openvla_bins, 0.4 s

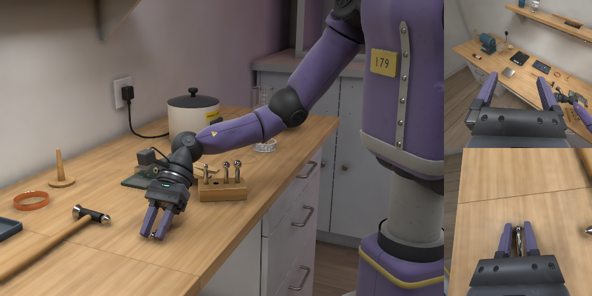R -122 148 845, -31 84 -45, -91 -12 39, 21. L 90 -217 396, -96 29 1, -10 -34 94, 68. Camera 423, 0 -95 -32

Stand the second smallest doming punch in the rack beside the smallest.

128 128 128 128 127 130 0 128 128 128 128 128 128 255
